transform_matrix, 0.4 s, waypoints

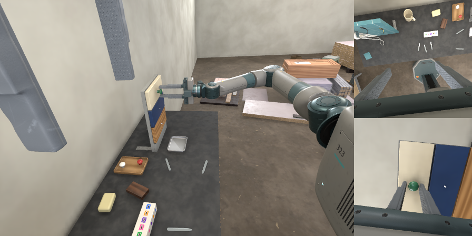R 704 -532 311, 100 0 0, 0 6 -100, 37. L 561 199 625, 0 0 -100, 0 -100 0, 128. Base. Camera 448 355 691, 18 -84 -51, -98 -16 -8
right matrix: -0.003 -0.003 1.000 0.704 -0.998 0.059 -0.002 -0.532 -0.059 -0.998 -0.004 0.311; gripper: 0.037
left matrix: 1.000 0.001 -0.001 0.561 0.001 -1.000 0.001 0.199 -0.001 -0.001 -1.000 0.625; gripper: 0.128
base: 0.000 0.000 0.000

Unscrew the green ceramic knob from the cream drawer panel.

right matrix: 0.002 0.004 1.000 0.705 -0.462 0.887 -0.003 -0.532 -0.887 -0.462 0.003 0.311
left matrix: 1.000 0.002 0.000 0.561 0.002 -1.000 -0.001 0.200 0.000 0.001 -1.000 0.625
